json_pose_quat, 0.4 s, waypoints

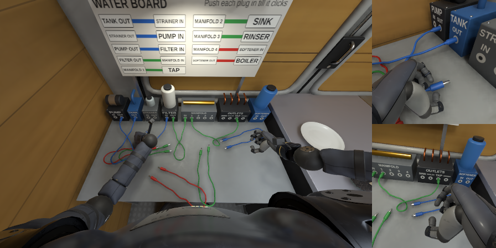R 360 -340 163, 18 46 -87, 93 -36 0, 14, tips 17 26 106, 17 67 107, 6 44 74, -10 40 66, -21 39 60. L 561 212 -3, 49 -13 -86, -26 -97 0, 14, tips 18 -27 107, 18 -67 108, 6 -43 74, -10 -40 66, -21 -39 60. Base. Head -6 54. Camera 122 -8 702, 58 -6 -81, -10 -100 0
{"right": {"position": [0.360, -0.340, 0.163], "rotation": [0.142, -0.799, -0.546, -0.211], "gripper": 0.014, "thumb": [0.017, 0.026, 0.106], "index": [0.017, 0.067, 0.107], "middle": [0.006, 0.044, 0.074], "ring": [-0.010, 0.040, 0.066], "little": [-0.021, 0.039, 0.060]}, "left": {"position": [0.561, 0.212, -0.003], "rotation": [0.034, 0.957, -0.127, 0.258], "gripper": 0.014, "thumb": [0.018, -0.027, 0.107], "index": [0.018, -0.067, 0.108], "middle": [0.006, -0.043, 0.074], "ring": [-0.010, -0.040, 0.066], "little": [-0.021, -0.039, 0.060]}, "base": [0.000, 0.000, 0.000], "head": [-0.099, 0.948]}

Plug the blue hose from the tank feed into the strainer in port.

{"right": {"position": [0.360, -0.340, 0.164], "index": [0.017, 0.066, 0.107], "middle": [0.006, 0.043, 0.074], "ring": [-0.010, 0.040, 0.067]}, "left": {"position": [0.560, 0.213, -0.004], "gripper": 0.007, "thumb": [0.017, -0.032, 0.107], "index": [0.019, -0.061, 0.108], "middle": [0.006, -0.044, 0.074], "ring": [-0.010, -0.041, 0.066]}}
